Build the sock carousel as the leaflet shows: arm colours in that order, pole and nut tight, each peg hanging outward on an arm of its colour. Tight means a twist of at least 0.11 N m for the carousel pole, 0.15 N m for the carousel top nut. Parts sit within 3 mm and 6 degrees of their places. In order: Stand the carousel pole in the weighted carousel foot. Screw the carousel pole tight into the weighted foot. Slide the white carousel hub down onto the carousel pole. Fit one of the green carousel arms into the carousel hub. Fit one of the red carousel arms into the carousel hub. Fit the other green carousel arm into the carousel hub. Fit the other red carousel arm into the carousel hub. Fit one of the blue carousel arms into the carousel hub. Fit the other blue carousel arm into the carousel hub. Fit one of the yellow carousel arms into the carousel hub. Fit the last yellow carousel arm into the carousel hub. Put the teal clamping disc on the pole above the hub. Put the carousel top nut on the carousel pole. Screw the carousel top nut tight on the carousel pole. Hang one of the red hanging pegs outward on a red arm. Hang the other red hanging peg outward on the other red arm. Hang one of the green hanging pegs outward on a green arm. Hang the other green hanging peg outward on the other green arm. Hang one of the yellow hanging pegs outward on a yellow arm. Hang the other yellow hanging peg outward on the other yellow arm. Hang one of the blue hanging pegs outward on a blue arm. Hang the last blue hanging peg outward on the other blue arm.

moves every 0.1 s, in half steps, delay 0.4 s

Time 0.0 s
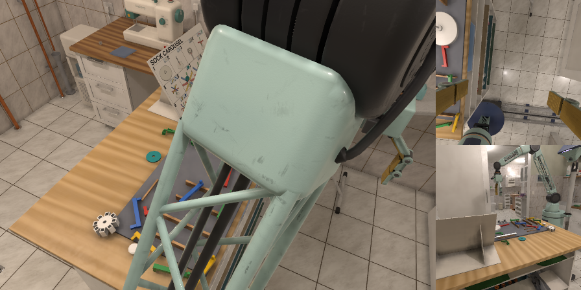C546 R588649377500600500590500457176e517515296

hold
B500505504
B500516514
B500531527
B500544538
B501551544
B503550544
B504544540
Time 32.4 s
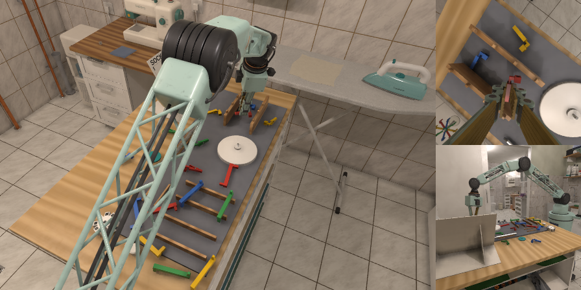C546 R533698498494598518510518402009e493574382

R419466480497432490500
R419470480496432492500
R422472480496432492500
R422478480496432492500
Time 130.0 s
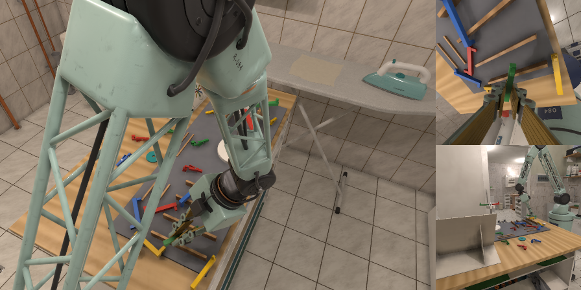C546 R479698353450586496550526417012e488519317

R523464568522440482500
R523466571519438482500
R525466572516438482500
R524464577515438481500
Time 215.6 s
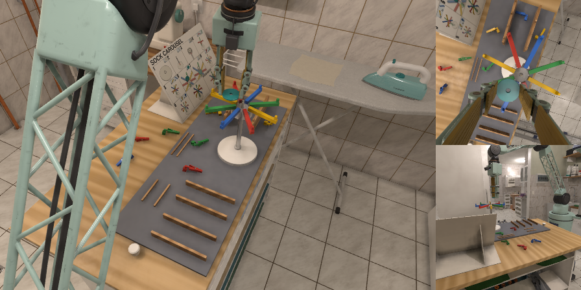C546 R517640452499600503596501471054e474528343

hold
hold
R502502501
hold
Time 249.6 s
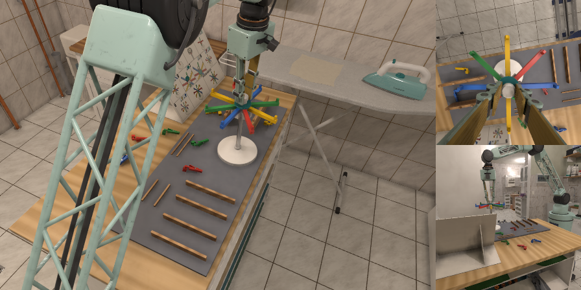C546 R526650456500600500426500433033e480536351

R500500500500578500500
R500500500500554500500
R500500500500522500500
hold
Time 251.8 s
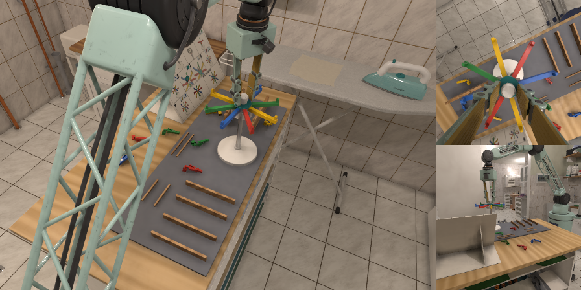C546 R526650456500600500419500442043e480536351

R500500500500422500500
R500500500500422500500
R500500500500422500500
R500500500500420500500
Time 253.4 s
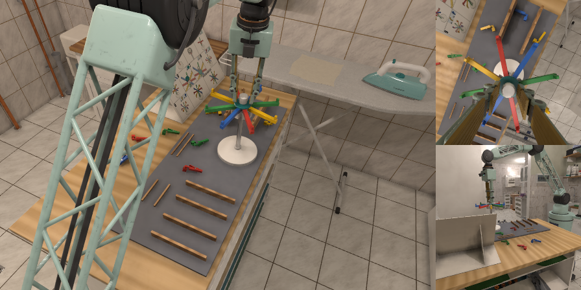C546 R526650456500600500600500492043e480536351

R500500500500422500500
R500500500500422500500
R500500500501420498500
R500500500501420498500
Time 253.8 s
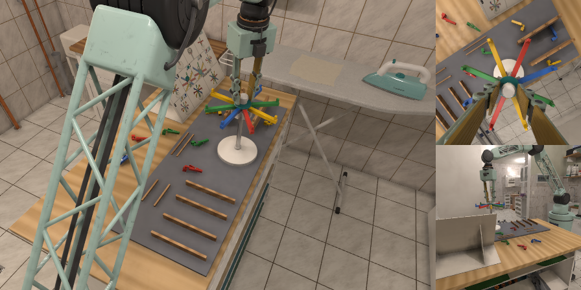C546 R526650456499600500587501550043e480536351

R500500500500422500500
R500500500500422500500
R500500500500420500500
R498498499500422500500
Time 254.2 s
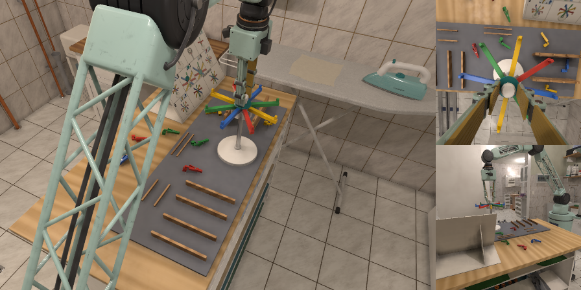C546 R526650456500600500549500587043e480536351

R500500500500422500500
R500500500500422500500
R500500500500420500500
R500502500500436500500
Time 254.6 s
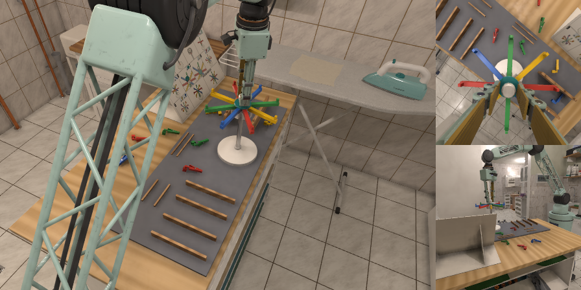C546 R526650456500600500482500598043e480536351

R500500500500468500500
hold
hold
R500500500500502500486
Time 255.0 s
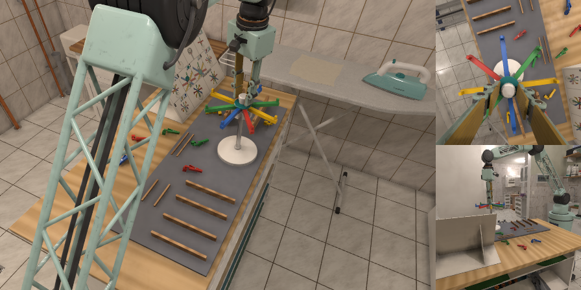C546 R526650456500600500430500572043e479536351

hold
hold
hold
hold
hold
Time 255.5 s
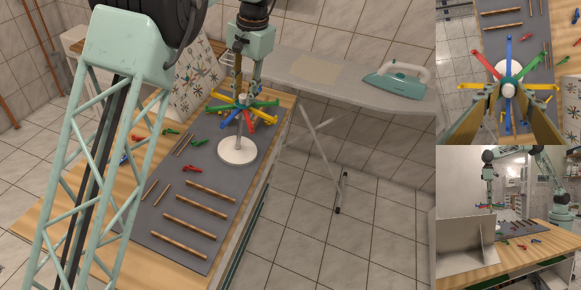C546 R526650456500600500425500566043e479536351

R500500500500504500494
R500500500500530500500
R500500500500562500500
R500500500500578500500
R500500500500578500500
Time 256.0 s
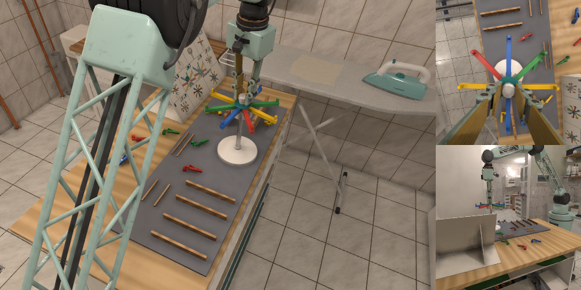C546 R526650456500600500425500566033e479536351

R500500500500578500500
R500500500500578500500
R500500500500580500500
R500500500500580500500
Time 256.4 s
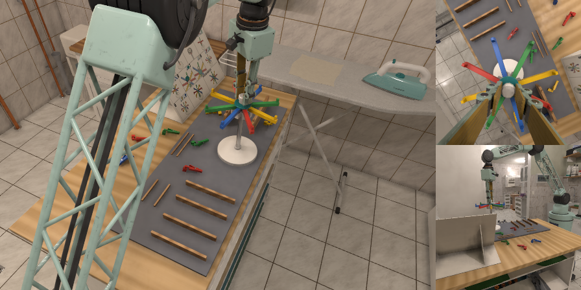C546 R526650456500600500456500590032e480536351

R500500500500578500500
R500500500500578500500
R500500500500580500500
R500500500500580500500
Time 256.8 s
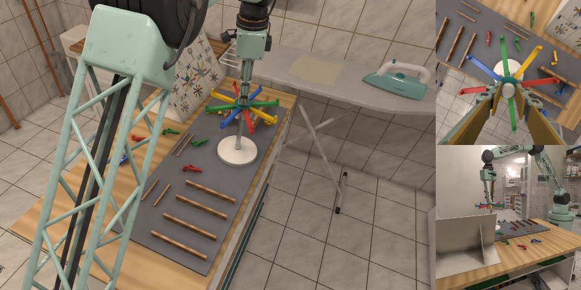C546 R526650456500600500516500599032e480536351

R500500500500578500500
R500500500500578500500
R500500500500578500500
R500500500500580500500
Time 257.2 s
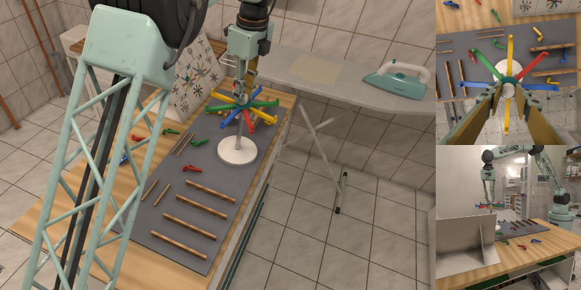C546 R526650456500600500569500572032e479536351

R500500500500580500500
R498500499500580500500
R498500499500578500500
R500500500499578502500
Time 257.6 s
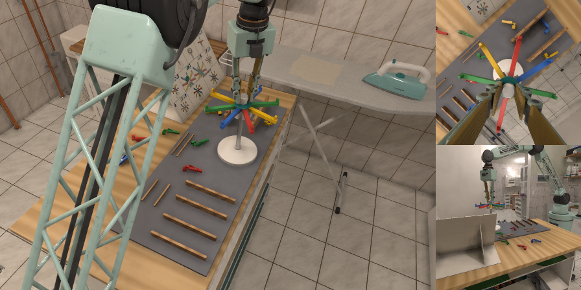C546 R526650456500600500598500520032e479536351

R500500500499580502500
R498500499500580500500
R498500499500578500500
R498500499500578500500
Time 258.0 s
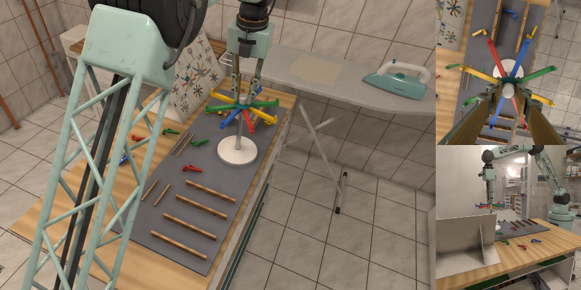C546 R526650456500600500592500460032e479536351

R500500500500580500500
R498500499500580500500
R500500500500578500500
R498500499500578500500
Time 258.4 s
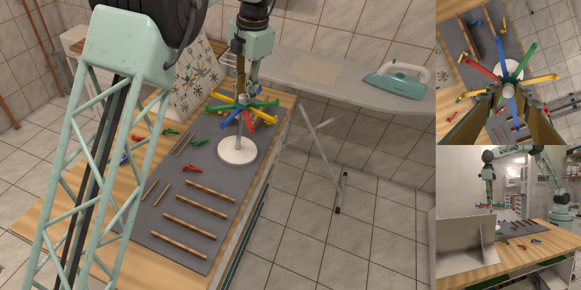C546 R526650456500600500552500415032e480536351

R500500500500580500500
R500500500500580500500
R500500500500578500500
R498500499500578500500
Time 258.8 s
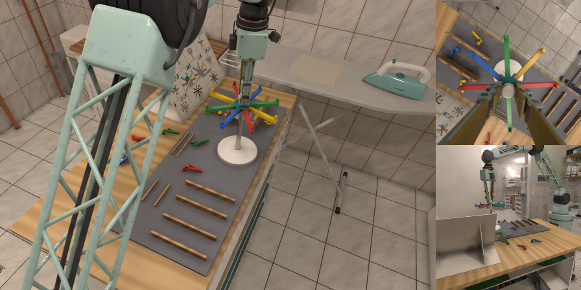C546 R526650456500600500501500400032e479536351

R498500499500580500500
R500500500500580500500
R500500500499578502500
R500500500500578500500
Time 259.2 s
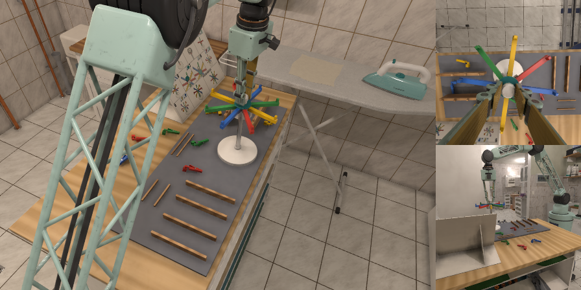C546 R526650456500600500438500422032e480536351

R500500500500580500500
R500500500500572500500
R500500500500542500500
R500500500500514500500
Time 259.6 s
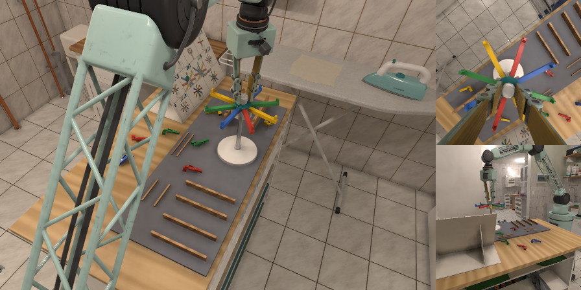C546 R526650456500600500404500471032e480536351

hold
hold
R500500500500498500514
R500500500500500500510
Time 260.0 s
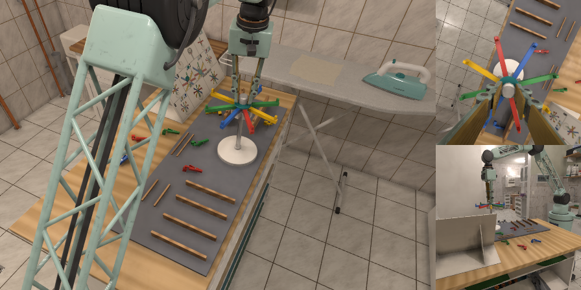C546 R526650456500600500402500520032e480536351

R500500500500500500500
hold
R500500500500492500500
R500500500500462500500
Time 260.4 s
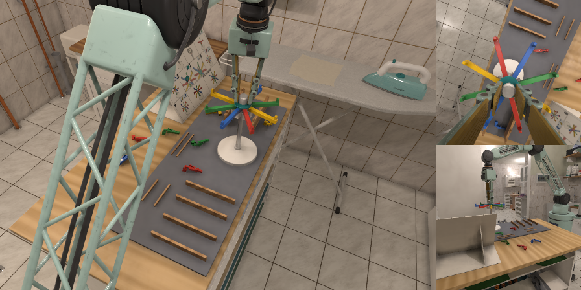C546 R526650456500600500402500520034e480536351

R500500500500434500500
R500500500500422500500
R500500500500420500500
R500500500500422500500
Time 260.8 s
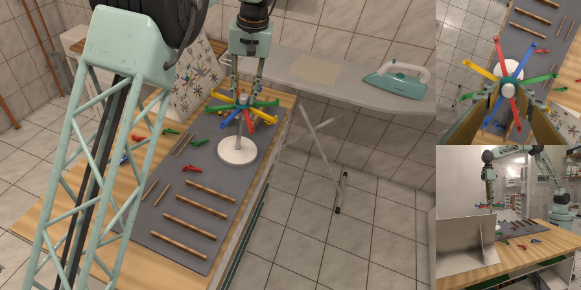C546 R526650456500600500402500519043e480536351

R500500500500422500500
R500500500500420500500
R500500500500420500500
R500500500500422500500
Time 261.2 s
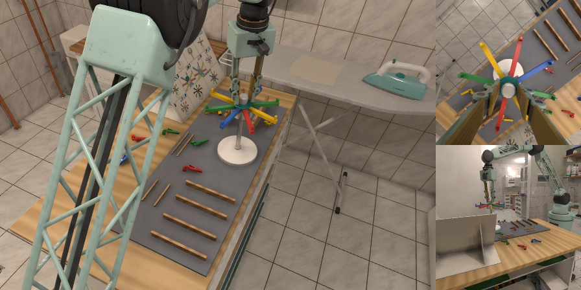C546 R526650456500600500407500464043e480536351

R500500500500422500500
R500500500500422500500
R500500500500422500500
R500500500500420500500
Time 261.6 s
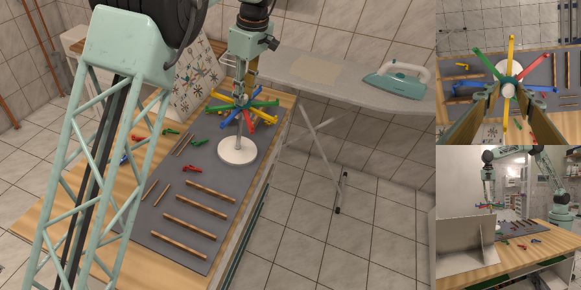C546 R526650456500600500445500417043e480536351

R500500500500420500500
R500500500500422500500
R500500500500422500500
R500500500500422500500
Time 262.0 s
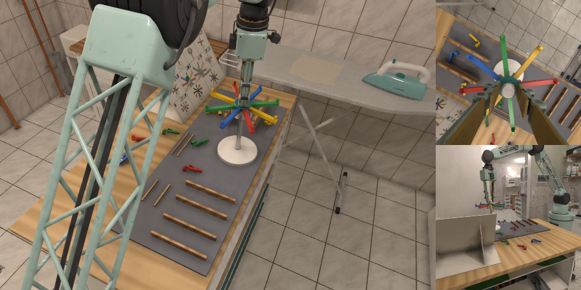C546 R526650456500600500502500400043e480536351

R500500500500422500500
R500500500500420500500
R500500500500422500500
R500500500500422500500
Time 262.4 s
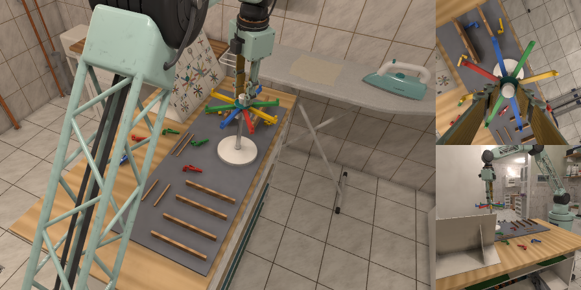C546 R526650456500600500559500419043e480536351

R500500500500422500500
R500500500500420500500
R500500500500420500500
R500500500500422500500
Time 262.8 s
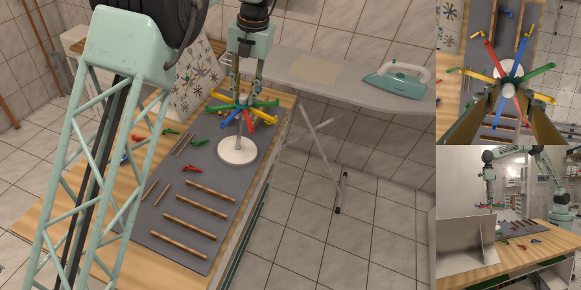C546 R526650456500600500595500467043e480536351

R500500500500422500500
R500500500500420500500
R500500500500420500500
R500500500500422500500
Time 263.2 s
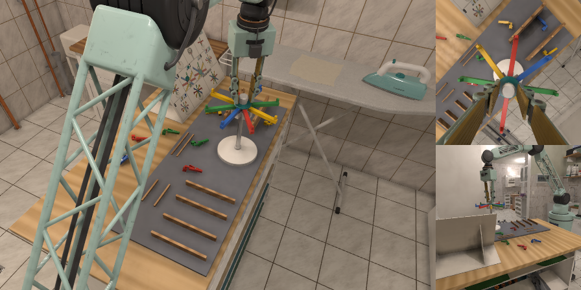C546 R526650456500600500596500528043e480536351

R500500500500422500500
R500500500501422498500
R500500500502422501500
R498500499500420500500
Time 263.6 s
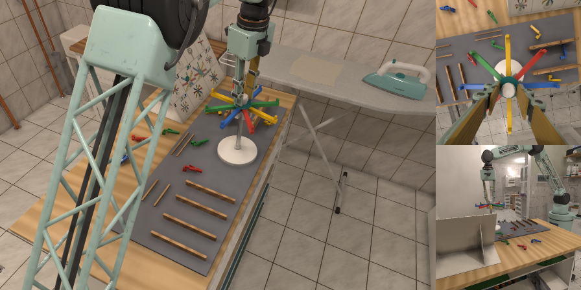C546 R526650456500600500569501573043e480536352

R500502500500420500500
R498500499500422500500
R503500500500422500500
R500500500500420500500
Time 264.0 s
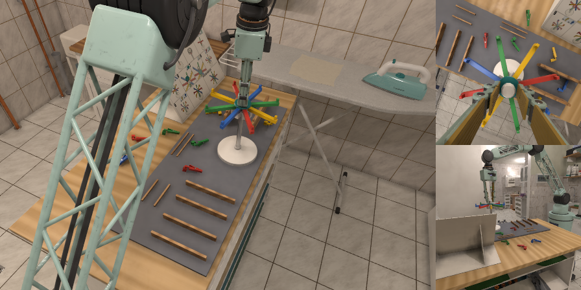C546 R526650456500600500508500600043e480536351

R500500500500434500500
R500500500500466500500
hold
hold
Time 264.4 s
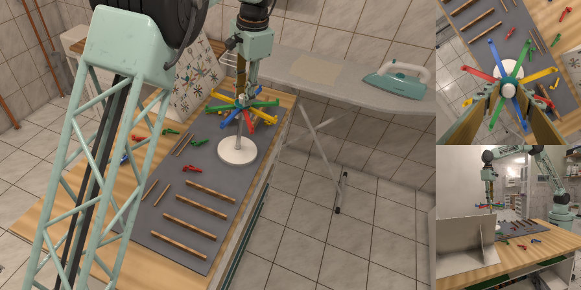C546 R526651456500600500449500586043e480536351

R500500500500500500486
hold
hold
hold
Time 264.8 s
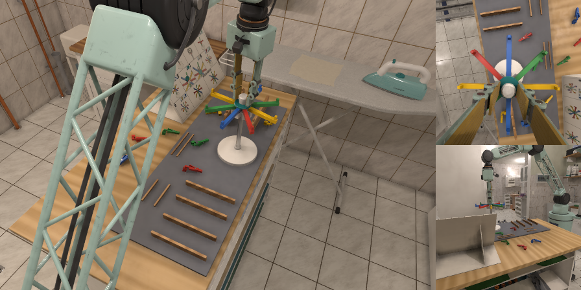C546 R526651456500600500425500566043e480536351

hold
hold
R500500500500504500494
R500500500500528500500
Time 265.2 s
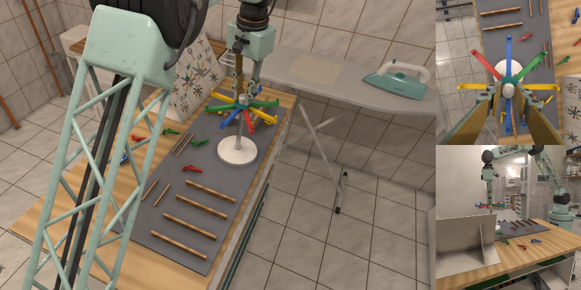C546 R526651456500600500425500566032e480536351

R500500500500558500500
R500500500500576500500
R500500500500580500500
R500500500500580500500
R500500500500578500500
R500500500500578500500
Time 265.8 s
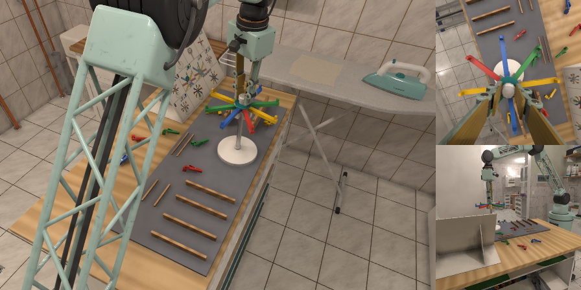C546 R526651456500600500442500581032e480536352

R500500500500580500500
R500500500500580500500
R500500500500578500500
R500500500500578500500
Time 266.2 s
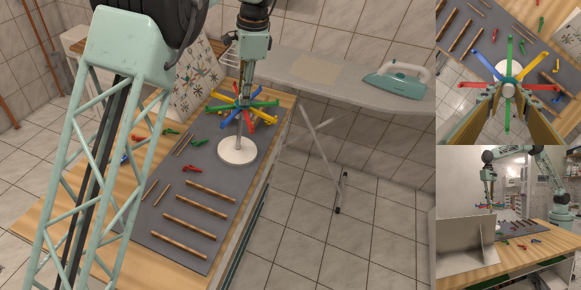C546 R526651456500600500499500600032e480536351

R500500500500578500500
R500500500500580500500
R500500500500580500500
R500500500500580500500
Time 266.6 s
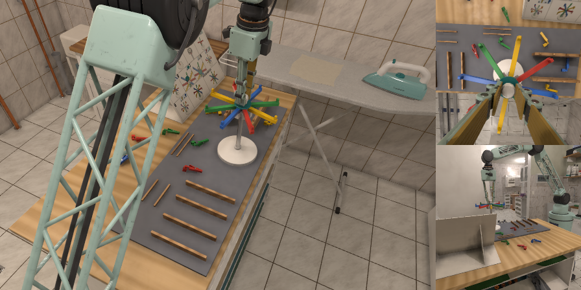C546 R526651456500600500556500583032e480536351

R500500500500578500500
R500500500500578500500
R500500500500578500500
R500500500500580500500
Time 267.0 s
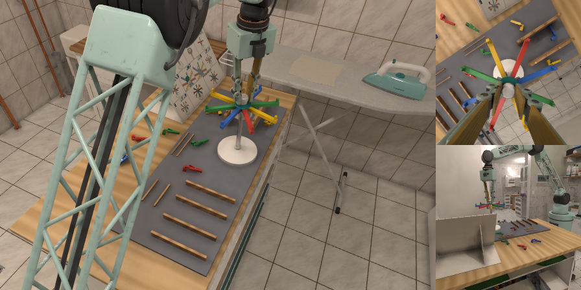C546 R526651456500600500594500535032e480536351

R500500500500580500500
R500500500499578502500
R500500500499578502500
R500500500500578500500
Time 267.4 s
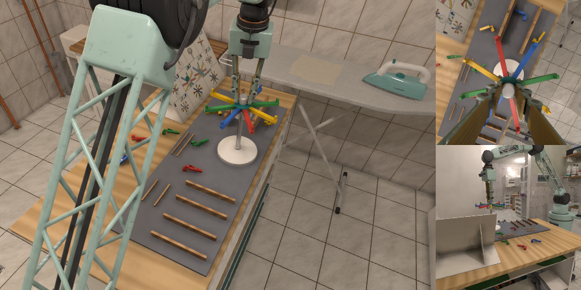C546 R526651456500600500599500483032e480536351

R500500500500578500500
R500500500500580500500
R500500500500580500500
R498500499500578500500
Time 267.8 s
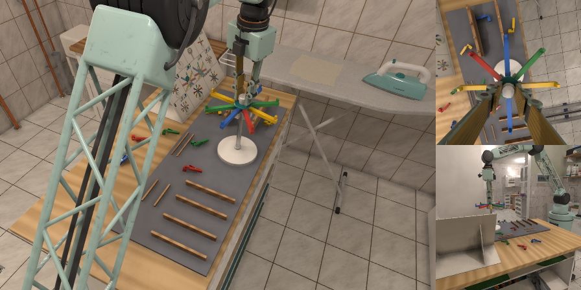C546 R526651456500600500566500425032e480536351

R500500500499578502500
R500500500499578502500
R500500500499578502500
R500500500500580500500
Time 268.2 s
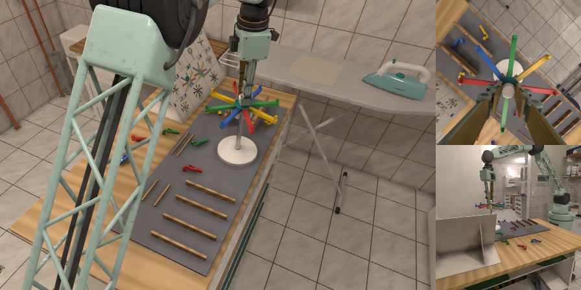C546 R526651456500600500518500402032e480536351

R500500500500580500500
R500500500500578500500
R500500500499578502500
R500500500499580502500
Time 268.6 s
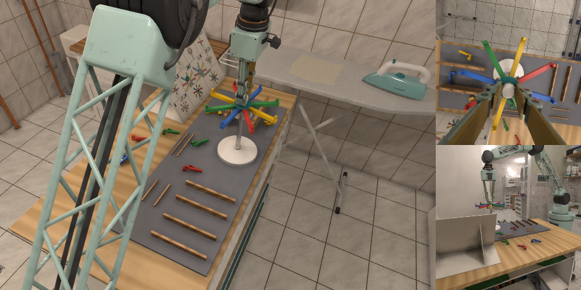C546 R526651456500600500452500412032e480536351

R500500500500580500500
R500500500500578500500
R500500500499572502500
R500500500499546502500
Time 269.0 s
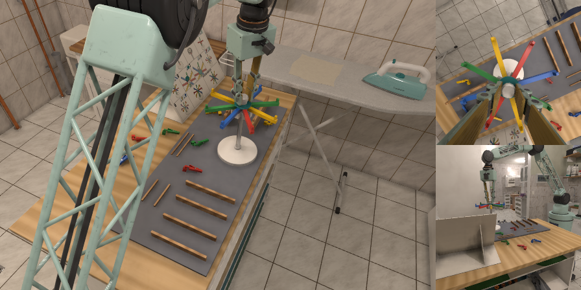C546 R526651456500600500411500455032e480536351

hold
R500500500500502500500
hold
hold
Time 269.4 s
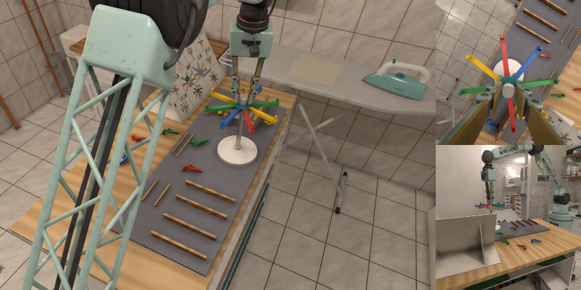C546 R526651456500600500401500513032e480536351

R500500500500500500514
R500500500500500500511
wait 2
R500500500500494500500
R500500500500466500500
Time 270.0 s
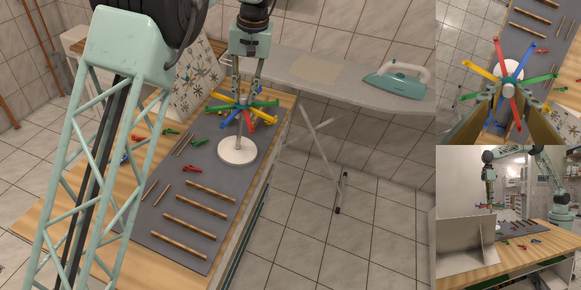C546 R526651456500600500402500520032e480536351

R500500500500436500500
R500500500500422500500
R500500500500420500500
R500500500500420500500
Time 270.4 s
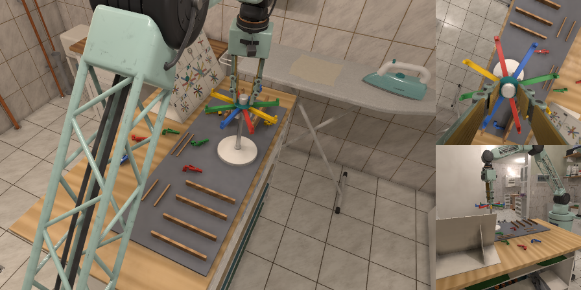C546 R526651456500600500401500515043e480536351

R500500500500420500500
R500500500500422500500
R500500500500422500500
R500500500500420500500
